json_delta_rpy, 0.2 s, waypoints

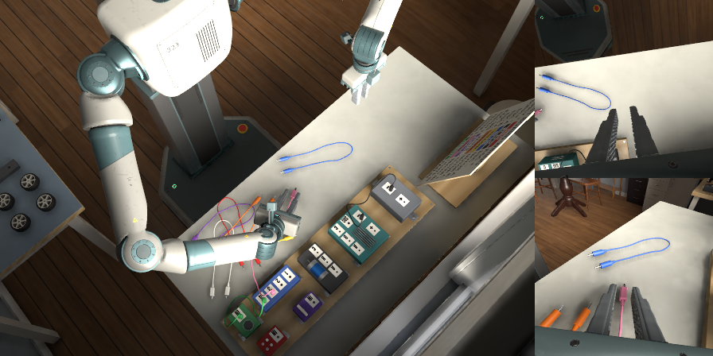R 475 -1 28, -36 73 -58, 90 44 0, 26. L 445 315 213, 0 0 -100, 0 100 0, 22. Base. Camera 937 -375 1589, -33 21 -92, 68 73 -7

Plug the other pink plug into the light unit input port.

{"right": {"position": {"x": -1.7, "y": 7.0, "z": -8.0}, "rotation": {"roll": 0.5, "pitch": 0.0, "yaw": -0.1}}, "left": {"position": {"x": 0.1, "y": -0.5, "z": 0.1}, "rotation": {"roll": -0.1, "pitch": 0.0, "yaw": -0.3}}, "base": {"forward": 0.1, "left": -0.3, "turn_left": 0.0}}
